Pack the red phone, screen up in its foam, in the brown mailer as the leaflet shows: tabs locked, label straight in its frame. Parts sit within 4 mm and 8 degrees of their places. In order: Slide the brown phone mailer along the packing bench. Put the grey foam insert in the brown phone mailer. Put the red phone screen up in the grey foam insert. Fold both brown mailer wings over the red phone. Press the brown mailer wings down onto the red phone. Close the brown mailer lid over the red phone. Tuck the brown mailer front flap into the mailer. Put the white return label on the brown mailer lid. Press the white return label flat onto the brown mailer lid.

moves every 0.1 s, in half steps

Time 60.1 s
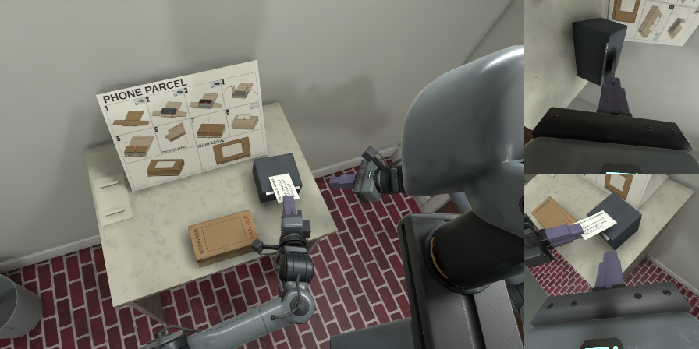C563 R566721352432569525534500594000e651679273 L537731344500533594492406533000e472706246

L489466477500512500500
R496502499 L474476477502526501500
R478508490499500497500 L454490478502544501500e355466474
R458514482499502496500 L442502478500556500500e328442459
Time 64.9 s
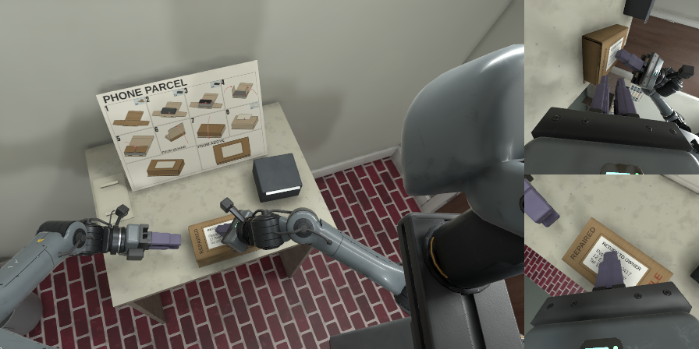C563 R493746325449582526545500589000e601694277 L467739315594533509532406511014e403655252

hold
R500504500
R489494496
R473486491
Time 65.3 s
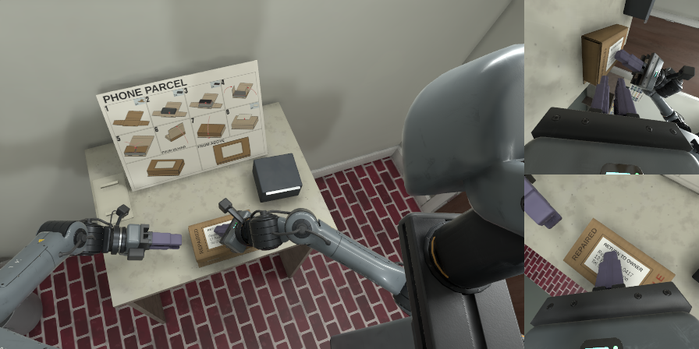C563 R492746325449582526545500589000e600694277 L468739315594533509532406511014e403655252

R460490487
R456504485
R472512490
R491514497e491504495
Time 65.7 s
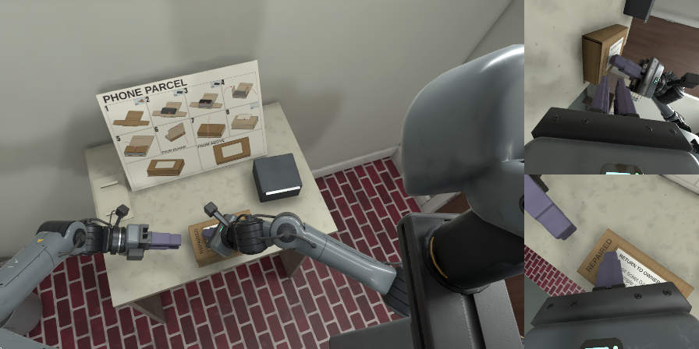C563 R484746322449582526545500589000e594694278 L467739315594533509532406511014e403655252

hold
R503506499
L498500499
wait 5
L499502497
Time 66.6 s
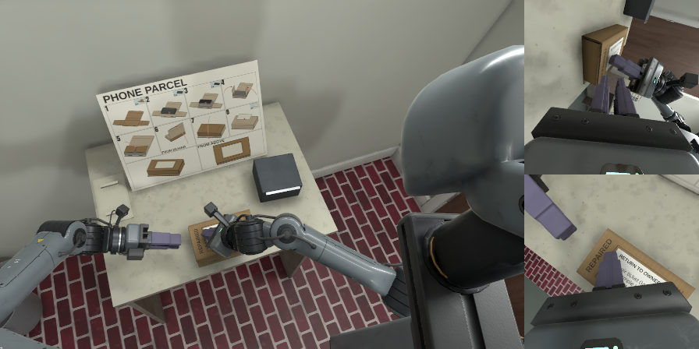C563 R484746322448582526545500589000e594694277 L467739315594533509532406511014e403655252

hold
hold
hold
R504498499 L499496497504496506536
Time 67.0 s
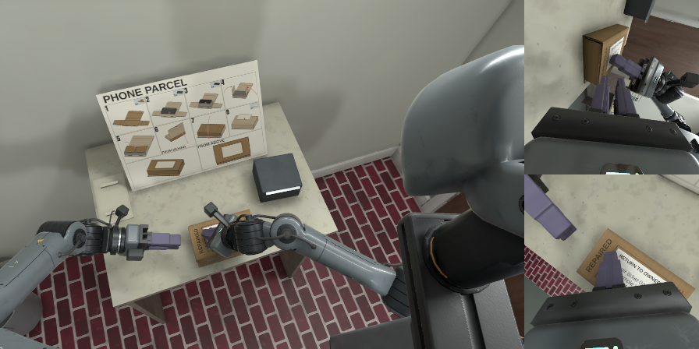C563 R484746322448582526545500589000e594694277 L467739315594533510533406511014e403655252

R506488500501500498540 L493492496508492513500
R515474499501500498540 L487488494515490520500
R525462500500500500540 L485484495521486524500
R542458499500500500540 L485480493523484525500
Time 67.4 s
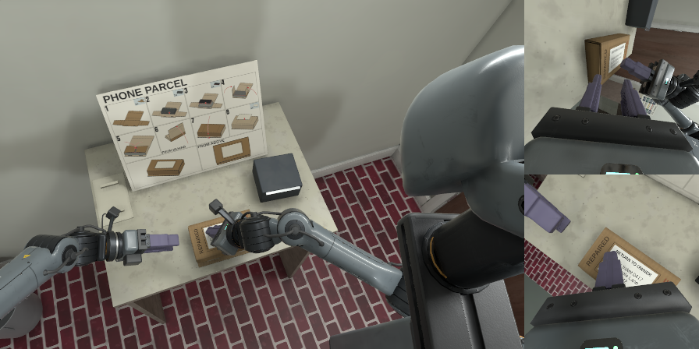C563 R488740322449582526545500589001e596694277 L465736313586546523547412502042e398647244

R558456498500500500540e535510484 L484480490523484527500
R566454497498500499540 L484480492523484527500
R566454497498500499527 L484480492521486524500
R555464499 L485484493517488518500
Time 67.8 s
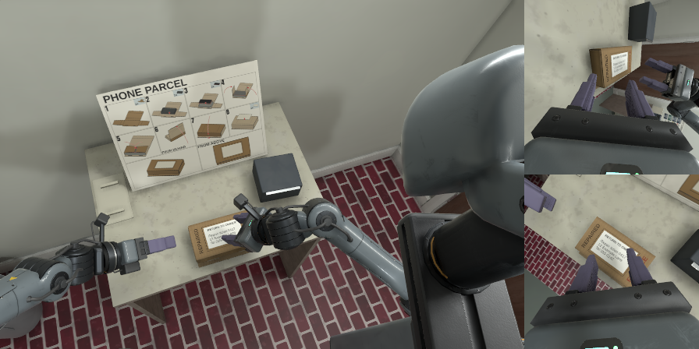C563 R502729322449582526545500589050e604696274 L461732312573556540563422495050e394633238

R540474499 L491490497512490515500
R522486499 L494496498
hold
L500500500502500501500
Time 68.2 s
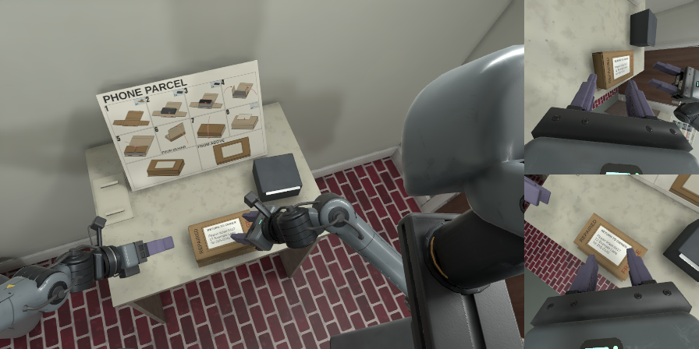C563 R506727321449582526545500589050e607696273 L460731311568558545567426494050e394628237

hold
hold
L500500500
hold
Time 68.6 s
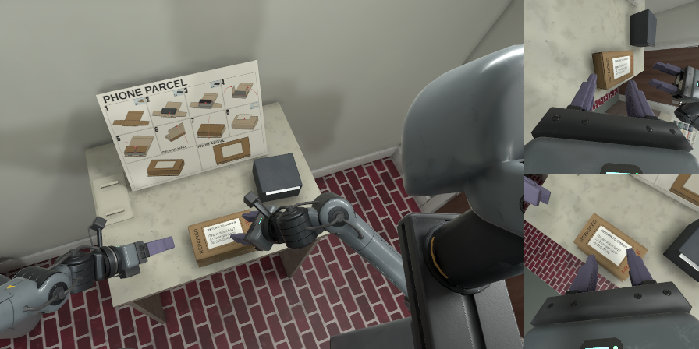C563 R506727321449582526545500589050e607696274 L460731311568558545567426494050e394628237

hold
hold
hold
hold
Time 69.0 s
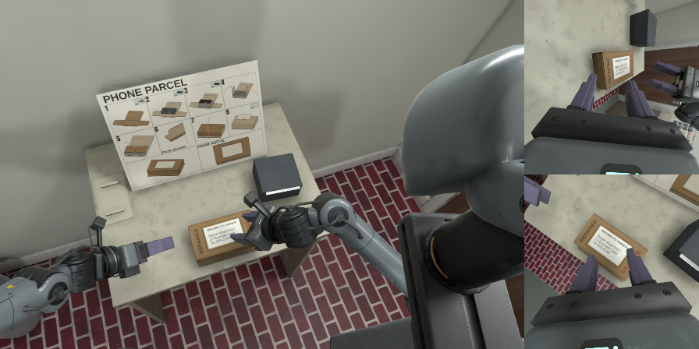C563 R506727321449582526545500589050e607696274 L460731311568558545567426494050e394628237

done
